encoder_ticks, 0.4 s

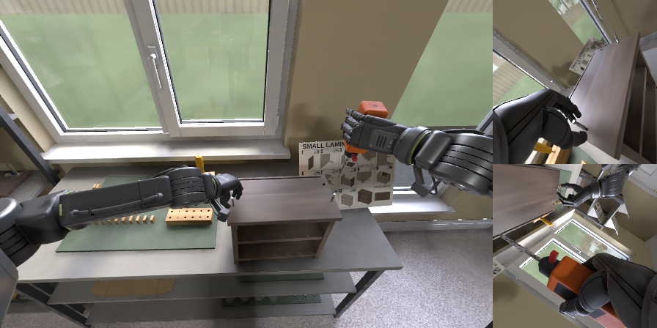R joints 88 85 -81 130 43 -23 -32, 539 -262 1241, 97 -17 -19, 17 98 -1, 24, tips 11 12 106, 18 54 106, 3 44 100, -10 44 97, -26 66 93. L joints 74 39 -85 116 40 -58 51, 517 23 1032, 16 -7 -98, -80 57 -18, 22, tips 12 -22 105, 20 -57 105, 5 -57 105, -8 -34 55, -18 -33 50. Torso joints 800. Base. Head -2 40. Camera 139 -4 1480, 76 -3 -64, -3 -100 0
3049,3011,1123,3527,2533,1785,1686,24,11,12,106,18,54,106,3,44,100,-10,44,97,-26,66,93,2893,2488,1080,3365,2509,1385,2628,22,12,-22,105,20,-57,105,5,-57,105,-8,-34,55,-18,-33,50,800,0,0,2048,2026,2502

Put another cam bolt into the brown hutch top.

3011,2867,1157,3571,2412,1685,1797,9,9,31,104,17,38,101,4,34,94,-9,35,93,-26,66,93,2951,2569,1106,3406,2667,1381,2522,22,12,-22,105,20,-57,105,5,-56,105,-8,-34,55,-17,-33,50,800,0,0,2048,2024,2502
